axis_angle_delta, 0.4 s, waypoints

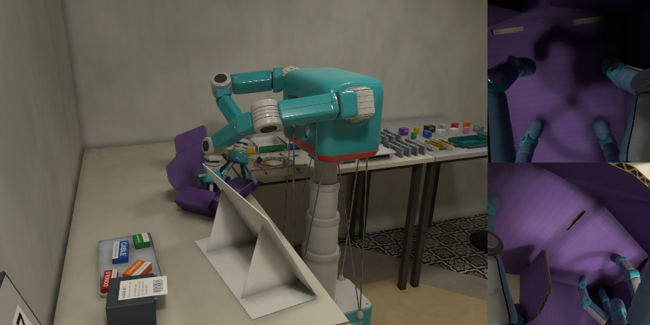R 384 -55 870, 30 28 -91, 71 57 41, 126, tips 0 -82 118, 99 0 106, 0 80 119, -86 0 115. L 510 29 842, 15 11 -98, 98 -17 13, 86, tips 0 50 124, 49 0 123, 0 -50 123, -49 0 123. Base. Camera 837 1508 1538, -28 -90 -34, -95 31 -1

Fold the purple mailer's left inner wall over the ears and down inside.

right position: 0.3 -0.2 0.5; rotation: 0.38 -0.86 -0.33 2.5; thumb: 0.0 0.5 0.3; index: -0.3 0.0 0.3; middle: 0.0 -0.7 0.4; ring: 0.9 0.0 0.5
left position: -0.1 -0.1 -0.4; rotation: 0.04 -1.00 0.06 0.3; gripper: 8.8; index: 0.0 0.0 0.1; middle: 0.0 -0.2 0.1; ring: -0.2 0.0 0.0
base: 0.0 0.0 0.0
